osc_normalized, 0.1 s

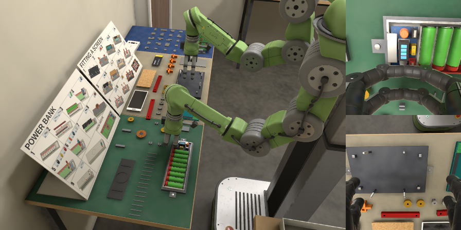R 447 -335 137, 0 0 -100, 0 100 0, 126, tips 18 -74 147, 18 74 147, -18 74 147, -18 -74 147. L 471 62 32, 5 0 -100, 1 100 0, 0, tips 19 5 129, 18 -4 129, -18 -4 130, -18 6 129. Base. Camera 359 792 899, 11 -71 -69, -99 -16 1

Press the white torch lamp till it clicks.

[0.000, 0.000, 0.000, 0.000, 0.000, 0.000, -1.00, 0.000, 0.000, 0.000, 0.000, 0.000, 0.000, 0.000, 0.000, 0.000, 0.000, 0.000, 0.000, -0.013, -0.001, 0.036, -0.004, -0.038, 0.001, 1.00, 0.001, 0.074, 0.044, 0.000, -0.105, 0.063, 0.000, -0.106, 0.069, 0.000, 0.100, 0.069, 0.000, 0.000, 0.000]
